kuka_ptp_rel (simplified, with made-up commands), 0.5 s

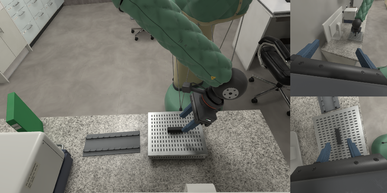R joints -58 132 29 115 86 -78 -16, 647 -454 105, -15 -48 -87, -96 30 0, 49. L joints 54 26 -23 102 96 -79 132, 810 67 444, 10 -92 -37, -95 2 -31, 110. Torso joints 696. Base. Camera 955 -644 643, -65 13 -75, 28 96 -8

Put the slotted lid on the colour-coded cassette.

R: PTP_REL {A1 3.43, A2 1.69, A3 1.98, A4 0.62, A5 4.55, A6 -2.81, A7 -0.43}
R: GRIP(60.1)
L: PTP_REL {A1 0.06, A2 -0.07, A3 -0.08, A4 -0.06, A5 -0.07, A6 0.00, A7 0.03}
